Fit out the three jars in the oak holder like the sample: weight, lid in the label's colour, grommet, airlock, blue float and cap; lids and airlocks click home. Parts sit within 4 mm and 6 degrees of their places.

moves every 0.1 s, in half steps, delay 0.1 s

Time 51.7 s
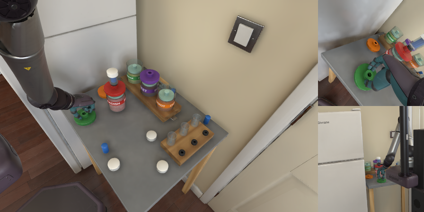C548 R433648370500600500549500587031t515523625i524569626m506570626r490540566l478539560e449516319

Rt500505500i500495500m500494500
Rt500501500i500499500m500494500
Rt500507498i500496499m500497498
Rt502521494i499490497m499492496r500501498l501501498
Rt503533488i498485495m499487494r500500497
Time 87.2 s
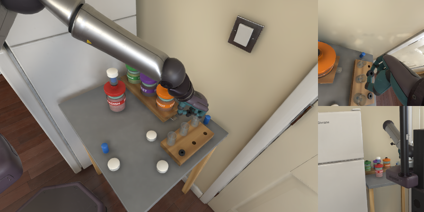C548 R535618356494600498596507529009t518529607i518562609m506545563r490543556l478542551e432524351

R419452612497484512500e429492538
R417460616497482512500e431496538
R417468616496484511500
R418472618496484511500
R416478619496482511500
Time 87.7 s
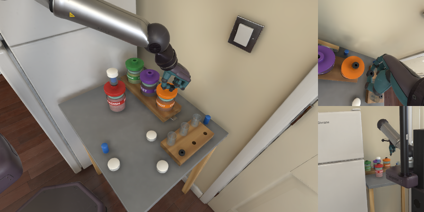C548 R519609378487599494591514539009t518529607i518562609m506545563r490543556l478542550e419523358

R416484619496482511500
R416488619496482511500e453520530
R416492619496484511500
R416496619494486509500
R415502620494486509500
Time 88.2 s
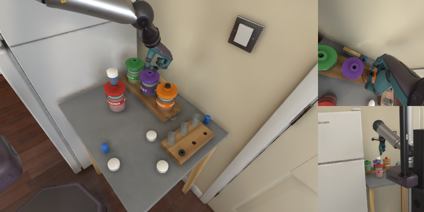C548 R503606402481598489585522548009t518529607i518562609m506545563r490543556l478542550e409526364

R416510619496486508500
R419520615496488508500e475544533
R424528606498488507500e481548534
R440536584
R457538559498494504500
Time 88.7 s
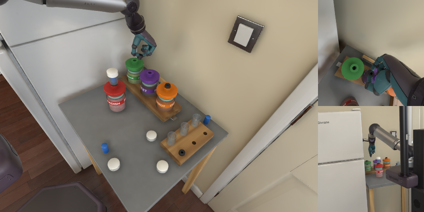C548 R487610425477596484579528555009t518529607i518562609m506545563r490543556l478542550e404534370

R475530531500496503500t499508496i503488493
hold
R497504502
hold
hold
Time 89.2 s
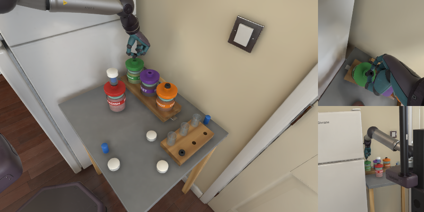C548 R482614430476596483577529556009t518530607i520562609m506545563r490543556l478542550e404537372

hold
hold
hold
R502498496
R504498495
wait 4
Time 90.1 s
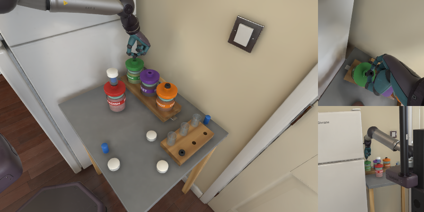C548 R483614430476596483577529556009t518530607i520562609m506545563r490543556l478542550e404537372

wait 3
R499502496498500497500
R499506496497498492500
R496510495493496488500
R498510497493496488500
R499512496
R502510496
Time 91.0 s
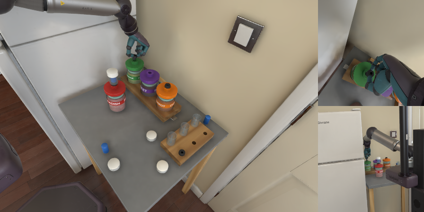C548 R482616430483596479578526557009t518530607i520562609m506545563r490543556l478542550e401538373

R503508498
R503504500
R504504502
R503506500506500491500
R499504496515500479500t501507497
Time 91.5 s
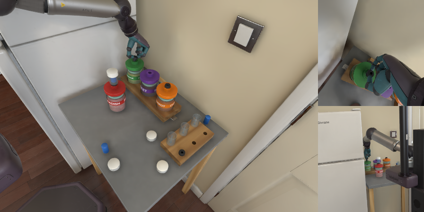C548 R483618430484596479578526557009t518530607i520562609m506545563r490543556l478542550e401539373

R494504492523500468500
R491506492529500461500
R491508492525500464500
R494510492517500475500
R497508492509500486500
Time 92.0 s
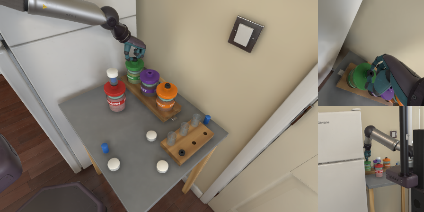C548 R482619430505600494581499559009t519529607i520562609m506545563r490543556l478542550e390534371

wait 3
R500502497
hold
hold
R500500497t500504498i500495497
Rt500499500i500500501
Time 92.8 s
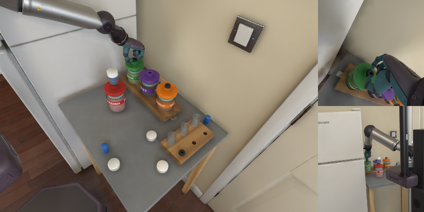C548 R483620430508600496581496559009t519529607i520562609m506545563r490543556l478542550e389533371

R500498497t500497500i500502500
R500496497t499495500i500504500
R502486493t499489501i499513499m500499503r500498502l500499502
R508468484t498490501i498513499m500500506r500499504l500499503e497488492
R521456457t498495499i497508499m500500506r500498507l501498506
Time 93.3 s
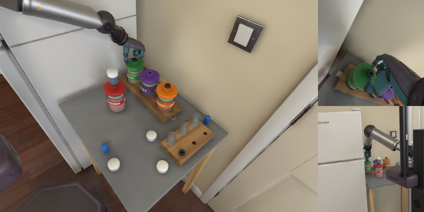C548 R483618429508600496581496559025t518519608i519574608m506544566r490542558l478541552e389532371

R539458421501500502500i498502500m500500506l501499503
R554466388i499499500m500499505r500500504l501498503
R565476370t500501500r500500502l501499503
R568484360502498503500m500500502r500500502e578424430
R568490357e586432424
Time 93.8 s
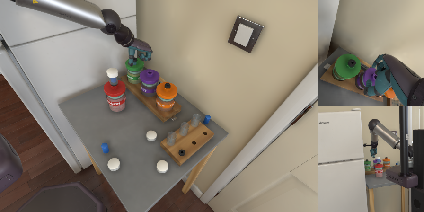C548 R493612410507600497581497559026t516518607i517575608m506543573r490541564l479539558e398519361

R568494357r500499501l500500501e589438419
R568498357501498502500r500499501l500500501e593446414
R568502357501498504500
R568506357
R570512359
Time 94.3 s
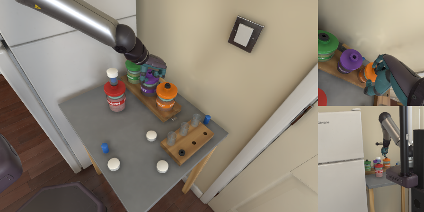C548 R506612383504600498580498560026t516519607i517575608m506544574r490540566l479539559e416509344

R570516359502498503500
R570522359e584498425
R568528360502498503500
R566536361
R566544364501498502500
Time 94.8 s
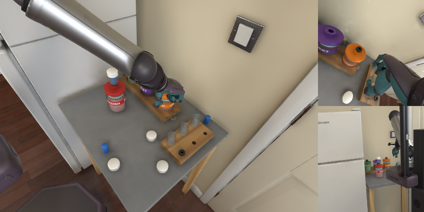C548 R520617356502600499579499561026t516519607i517575608m506544574r490540566l479539559e432508330

R562556369
R559570374502500503500
R554586388e590560453
R544602405502500503500e589572459
R532604432e579570466
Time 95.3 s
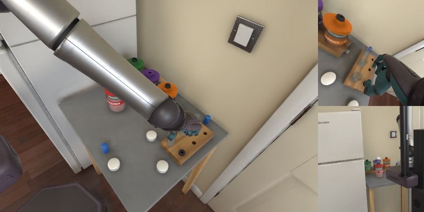C548 R532631333500600500579500561026t516519607i517575608m506544574r490540566l479539559e450517320

R519594456e563562474
R509566476
R503538490
hold
hold
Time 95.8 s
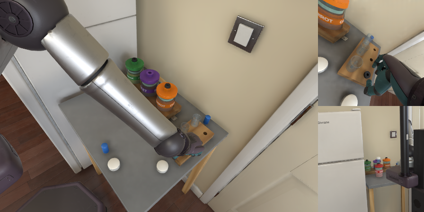C548 R535644327500600500579500561026t516519607i517575608m506544574r490540566l479539559e458526316

R497500500
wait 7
R496498501
hold
hold
hold
R497500502i500498500
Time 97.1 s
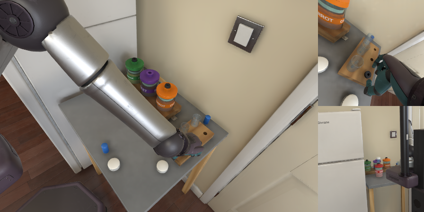C548 R534644327500600500579500561026t516519607i517575608m506544574r490540566l479539559e458526316

R497508502t500504500i500495500
R495516504i500495500
R496522501i501495500
R496522501i501495500
R497516500t501501500i501495500
Rt501503500i501495500
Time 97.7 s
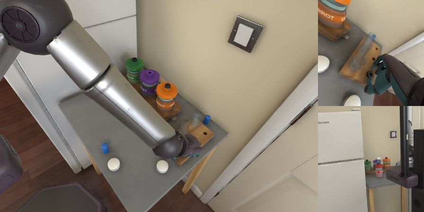C548 R534648328500600500579500561017t516523607i518567608m506544574r490540566l479539559e460528316

Rt501504500i501495500
Rt500504500i500495500
Rt500504500i500495500
Rt500500499i500498499
Rt500503498i500496497m500500499r500500499l500500499
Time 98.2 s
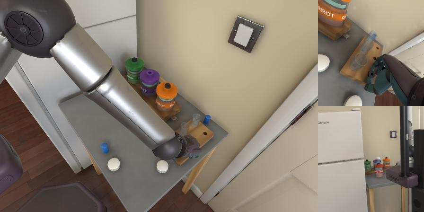C548 R534649328500600500579500561011t517527607i518561609m506544574r490540566l479539559e460528316

Rt500506497i501493496m500500497r500500497l501500497
Rt501507497i502492496
Rt500503498i501494497m500500497r500500497l501501497
Rt500502498i501495497m500500497r500500497l500500497
Rm500500497r500500497l500500498
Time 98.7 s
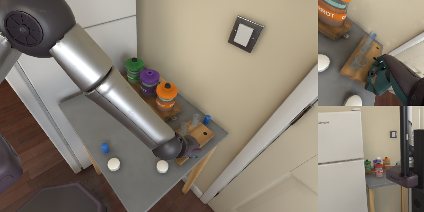C548 R534649328500600500579500561010t518528607i518563608m506544570r490540562l479539556e460528316

R497494500m500500497r500500497l500500498
R497474500t499501499m500500497l500501498
R497448502
R492416516498498501500m500501497r500501499l500501499
R485392536496498505500
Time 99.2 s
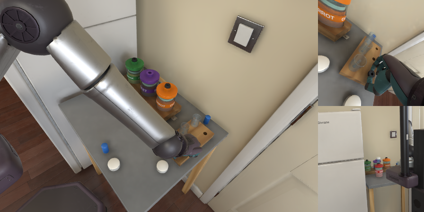C548 R534645328500600500579500561010t517528607i518563608m506544566r490540559l479540553e457524316

R473386565495498506500
R464390589492498509500r499501499l500501499e416448575
R454404609493498510500e415460583
R450416621491498512500e415474587
R448428628491498512500r500502499e419486585
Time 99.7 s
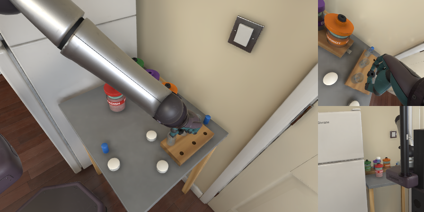C548 R528624342495600496578506562011t517528607i518562608m506545564r490541557l478541552e441514329

R447438634491498512500e425496583
R445446638490498513500
R445454640490498513500
R443462642490498513500
R443468642491498512500
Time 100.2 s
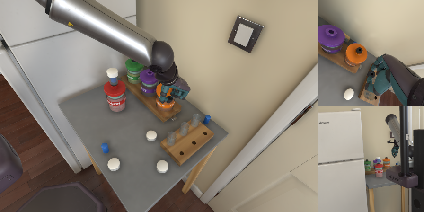C548 R517613369487599489576517563011t517528607i518562608m506545564r490543557l478541551e428515345

R442476643491498512500
R442484643491498512500e460544567
R443496642492498509500e467552567
R446508635493498508500e474556562
R455522608495498506500e485552551
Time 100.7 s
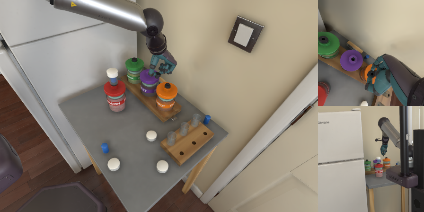C548 R506610397480597483573526563011t517528607i518562608m506545564r490543557l478541551e420523357

R469532575
R483526540
R491516519
hold
hold
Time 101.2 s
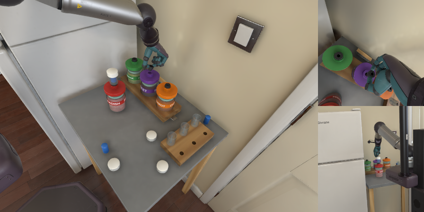C548 R501614409478596481572529563011t517528607i518562608m506545564r490543557l478541551e419528362

hold
hold
hold
hold
R501498494
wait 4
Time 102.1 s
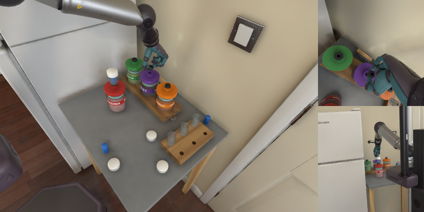C548 R501614409478596481572529563011t517528607i518562608m506545564r490543557l478541551e419528362

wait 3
R500502497498500501500
R499506498496498501500
R498510497493498500500
R498512497493498500500
R499512498
R500512500
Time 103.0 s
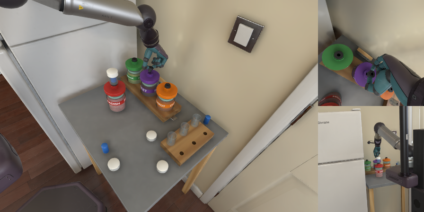C548 R501616409478595477572531562011t517528607i518562608m506545564r490543557l478541551e419530363

hold
R503506500
R503504500
R503504500504500495500
R499504498515500484500
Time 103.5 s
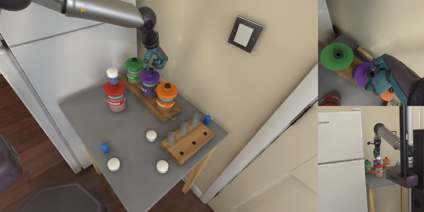C548 R501618409478595477572532562011t517528607i518562608m506545564r490543557l478541551e420531364

R494504495524500472500
R491506492531500465500t499502498i501495498
R490508490529500466500
R493510490521500475500
R497510492
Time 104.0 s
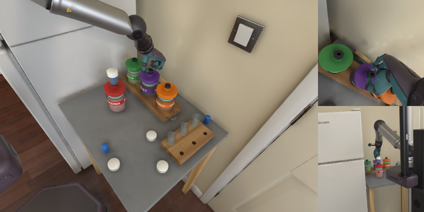C548 R501619409495600493575508566011t516528606i518562608m506545564r490543557l478541551e415522359

hold
hold
Rt500503498
Rt500504498i500494498
Ri501493497m500500499
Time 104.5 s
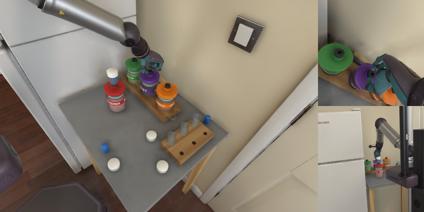C548 R501620409500600496575503566011t516528606i518562608m506545564r490543557l478541551e415521358

Rt500505497i501492496r500500499
Rt500503498i501495498
R500500497t500500499i500499500m500500501r500500501
R500498497t500498500i500502500r500500501
Rt499495501i499504500
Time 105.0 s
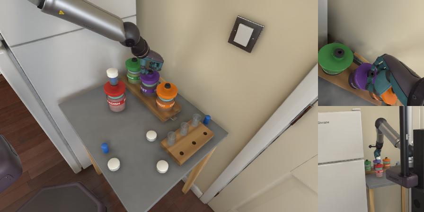C548 R501620409500600496575503566011t517528607i518563608m506545563r490543557l478541551e415521358

R500490497t499491501i499510500m500499502r500499501l500499501
R499478498t500493500i499509500m500499505r500498504
R499462498t500498499i499505500m500499507r500500504l501498505
R499446498t501501499i500501500m500500506r500499503l500500504e476490498
R500440497m500500505r500500502l500499503e475488496
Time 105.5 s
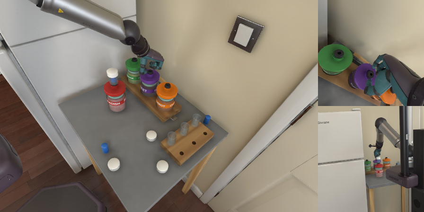C548 R501617409500600496575503566023t516520607i517573608m506543570r490542561l478540555e413519357

R499444498r500500502l500500502e478488497
R500456497r500500502
Rm500500501r500500502l501500502
Rr500500502
Rl500500502
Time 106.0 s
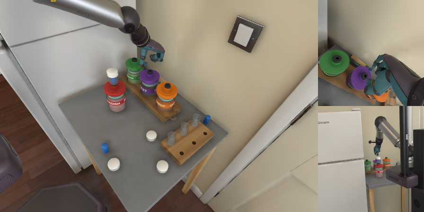C548 R501608409500600496575503566022t517521606i517573608m506543574r490541564l479539558e410517356

Rr500499501l500500501
Rr500499501
hold
Rt500500501i500501502
Rt501496508i500507510m499501510
Rt502485515i502519516m498509530
Rt499474515i503527513m499536546
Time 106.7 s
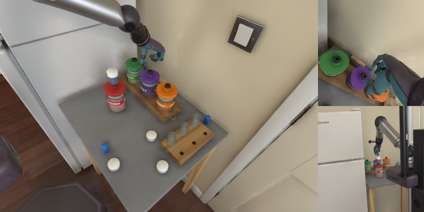C548 R501608409500600496575503566033t518515615i517583619m506544588r490540566l478539559e410517356

Rt499473508i505522505m501560537
Rt498482501i505510500m502544518
Rt498492498i504504499m502528502
Rt499498499
Rt499499500
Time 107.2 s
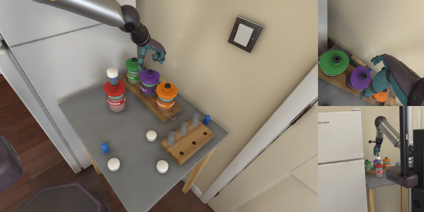C548 R501608409500600496575503566096t515488623i523605624m506604625r490540566l478539559e410517356

Rm500502500
hold
hold
hold
R512492486500504500500t500510501i500485501m500489500
R529488471502506499500t500512501i500484501m500488500
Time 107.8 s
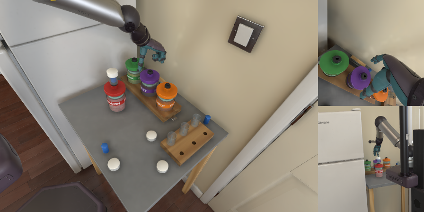C548 R501608409500600496575503566096t515490624i524601625m506603625r490540566l478539559e410517356

R552490446502512499500t500514501i500486501m500488500
R572498426502516499500t500512500i500488500m500488500
R589510412502522499500t500512500i500495500m500488500
R597520406503526500500t500505500i500496500m500495500
R599526402503528500500t500504500i500498500m500495500e564530495
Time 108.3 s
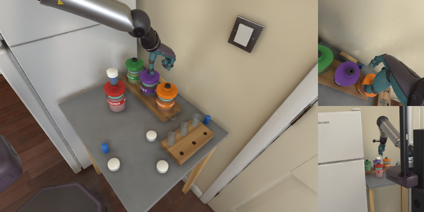C548 R515608396500600497582502557059t515510624i524584625m506584625r490540566l478539559e418518354

R601530401503530500500m500499500
R598536400502532499500t500508500i500495500m500496500r500500498l501500499
R599540402503532498500t500502500i500498500m500498500r500500501l501500500
R596546404503532498500t500508499i500496499m500494499r500500499l500500499
R594550405503530498500t500498500i500502500m500501500r500500501l500500501
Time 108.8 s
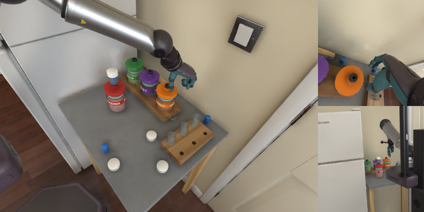C548 R534615377499600499592501538049t515515624i524578625m506580625r490540565l479539559e431525352

R589558412502526499500t500497500m500502500
R579564419502524499500e570564490
R561562438502518499500e555558494
R541556457502514499500
R521538477
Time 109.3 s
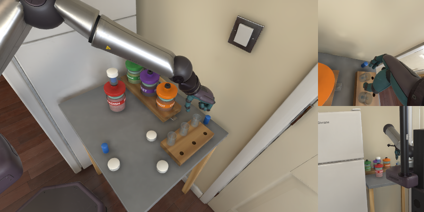C548 R549627363500600500597501524054t515513624i524581625m506581625r490540566l479539560e444536351

hold
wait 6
R497498500
hold
hold
hold
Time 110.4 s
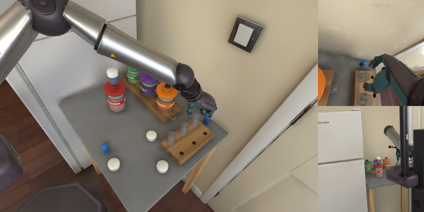C548 R550630362500600500597500522054t515513624i524581625m506582625r490540566l479539560e445538351

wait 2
R498514497t500506500i500495500m500495500
R498532497
R498546497i500495500m500495500
R498548497t500504500i500495500m500495500
R497534500t500504500i500495500m500495500
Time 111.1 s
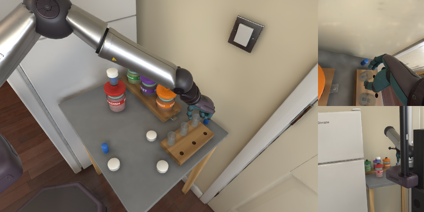C548 R550636362500600500597500522041t515519624i524575625m506575625r490540566l479539560e447540350

Ri500495500m500495500
Rt500504500i500495500m500495500
Rt500504500i500495500m500495500
Rt500504500i500495500m500495500
Rt500501500i500499500m500499500
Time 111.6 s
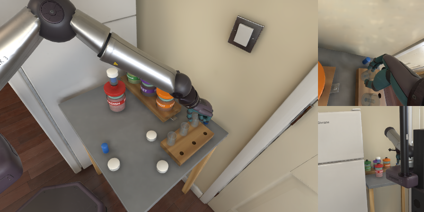C548 R550638362500600500597500522030t515523625i524567626m506568626r490540566l479539560e448541350

Rt501512497i499495498m500496498r500500499l500500499
Rt502522494i499490497m500491497r500500497l500500497
Rt503529491i498486496m499488495l501500497
Rt502527491m499487495r500500497
Rt502520494i498489497m499489496r500500497l501501498
Rt501519495i499489497m500490497l500500498
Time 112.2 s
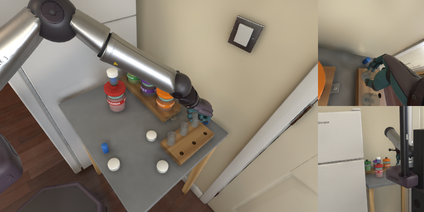C548 R550638362500600500597500522027t515526624i523567625m506568625r490540562l479539557e448541350

R499494498r500500497l500500498
R499478498l500500498
R497454500r500501497l500501498
R492420503500498500500
R484396509500494500500t502520494i498490497l500501498
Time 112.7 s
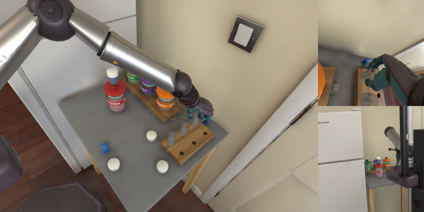C548 R550634362500600500597500522027t515525624i524566625m506568625r490541558l479540553e446538350

R469380523500490500500r499501498e448440504
R452380536500488500500
R434386552500484500500
R422394560500482500500r500502499l500501499
R414404569500482500500
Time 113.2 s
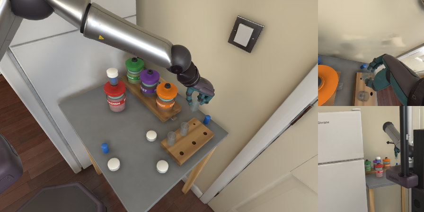C548 R542613368500600500596500529027t515525624i524567625m506568625r490542556l478541551e434525350

R408414571500482500500
R404428576500482500500e414454511
R406444575500484500500e418464511
R421470561498488501500
R441496544498492501500
